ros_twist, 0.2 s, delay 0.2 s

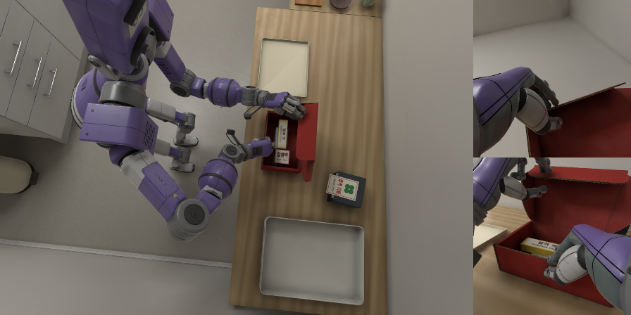R 516 -72 53, 18 52 -84, 98 0 21, 0, tips 16 40 124, 21 52 126, 5 51 124, -12 49 121. L 621 -12 192, 90 -42 -14, -15 1 -99, 23, tips 15 -29 124, 23 -65 125, 6 -68 125, -10 -41 66. Base. Camera 428 -364 1058, -2 20 -98, 100 10 0

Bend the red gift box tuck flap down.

right_twist: {linear: {x: 0.001, y: -0.001, z: 0.014}, angular: {x: 0.00, y: 0.00, z: 0.00}}
right_gripper: {position: 0.000}
right_thumb: {thumb_x: 0.004, thumb_y: -0.038, thumb_z: 0.011}
right_index: {index_x: 0.003, index_y: 0.025, index_z: 0.008}
right_middle: {middle_x: -0.001, middle_y: 0.015, middle_z: 0.004}
right_ring: {ring_x: 0.000, ring_y: 0.009, ring_z: 0.003}
left_twist: {linear: {x: -0.036, y: 0.001, z: 0.116}, angular: {x: 0.00, y: 0.64, z: 0.00}}
left_gripper: {position: 0.019}
left_thumb: {thumb_x: 0.000, thumb_y: 0.000, thumb_z: 0.000}
left_index: {index_x: 0.005, index_y: -0.004, index_z: 0.000}
left_middle: {middle_x: 0.000, middle_y: 0.000, middle_z: 0.000}
left_ring: {ring_x: 0.000, ring_y: 0.000, ring_z: 0.000}
cmd_vel: {linear: {x: 0.000, y: 0.000}, angular: {z: 0.00}}
